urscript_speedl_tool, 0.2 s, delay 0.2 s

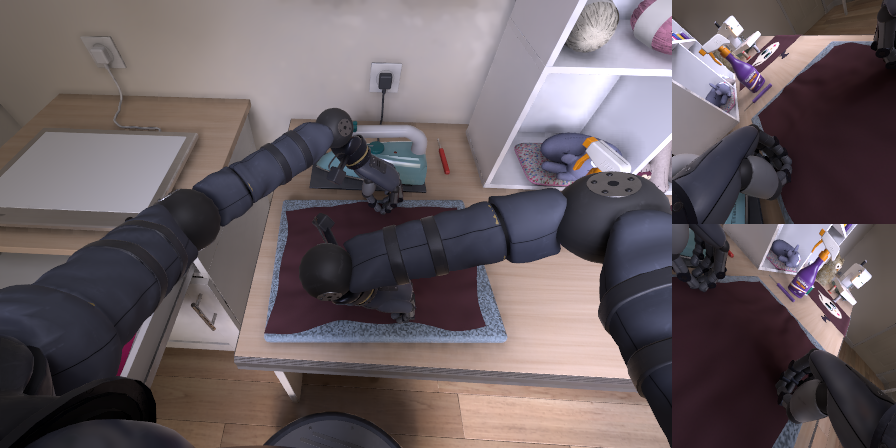R 86 560 248, 0 100 0, 96 0 27, 0, tips 16 49 118, 21 58 123, 4 62 124, -12 62 122, -27 64 109. L 98 559 483, 0 100 0, -99 0 15, 0, tips 17 -47 119, 20 -58 123, 4 -62 124, -13 -62 121, -27 -64 109. Base. Head 15 52. Camera 1335, 0 79 61, 100 0 0

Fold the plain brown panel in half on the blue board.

speedl(in_tool([0.000, 0.000, 0.000, 0.00, 0.00, 0.00]), a=5) # right
rq_move(227) # right
set_thumb([0.001, 0.031, -0.005]) # right
set_index([-0.001, -0.013, -0.001]) # right
set_middle([0.000, 0.002, -0.001]) # right
set_ring([0.000, -0.025, 0.000]) # right
set_little([-0.001, -0.017, 0.000]) # right
speedl(in_tool([0.000, 0.000, 0.000, 0.00, 0.00, 0.00]), a=5) # left
rq_move(224) # left
set_thumb([0.000, 0.031, 0.013]) # left
set_index([0.001, -0.019, 0.004]) # left
set_middle([0.000, -0.008, 0.002]) # left
set_ring([0.000, 0.000, 0.000]) # left
set_little([0.000, 0.000, 0.000]) # left
set_base([0.000, 0.000, 0.00])
set_head([0.00, 0.00])
